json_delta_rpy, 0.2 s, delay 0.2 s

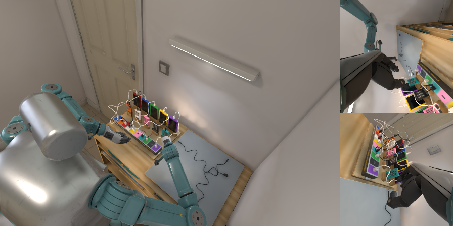R 491 -233 958, 36 -12 -92, 66 73 16, 20, tips 17 23 107, 16 73 108, 6 44 74. L 388 -11 1024, 77 -18 -62, 23 97 0, 16, tips 15 -25 124, 15 -68 126, 7 -43 74. Base. Camera -62 -441 1843, 65 27 -71, 46 -88 9

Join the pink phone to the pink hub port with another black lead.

{"right": {"position": {"x": 18.7, "y": -4.4, "z": -5.6}, "rotation": {"roll": 4.8, "pitch": 2.6, "yaw": -5.8}, "grip": 0.17, "thumb": {"thumb_x": 1.0, "thumb_y": 2.2, "thumb_z": 0.1}}, "left": {"position": {"x": -0.5, "y": -0.5, "z": 0.0}, "rotation": {"roll": 0.0, "pitch": 0.0, "yaw": -0.8}}}
